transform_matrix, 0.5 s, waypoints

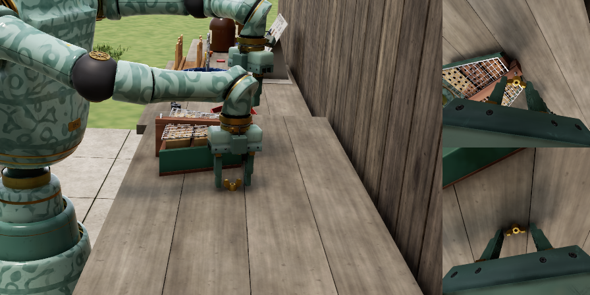R 610 -120 22, 0 0 -100, 87 50 0, 55. L 588 80 156, 0 -1 -100, 84 -54 1, 39. Base. Camera 911 -1284 518, -26 91 -33, 96 28 4
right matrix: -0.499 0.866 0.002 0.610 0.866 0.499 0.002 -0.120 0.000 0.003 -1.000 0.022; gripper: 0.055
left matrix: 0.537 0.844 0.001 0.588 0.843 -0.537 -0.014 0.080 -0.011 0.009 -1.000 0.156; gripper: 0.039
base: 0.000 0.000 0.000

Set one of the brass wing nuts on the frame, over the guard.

right matrix: -0.499 0.866 0.002 0.610 0.866 0.499 0.001 -0.120 0.000 0.002 -1.000 0.019; gripper: 0.015
left matrix: 0.537 0.843 0.001 0.588 0.843 -0.537 -0.014 0.080 -0.011 0.008 -1.000 0.155; gripper: 0.029
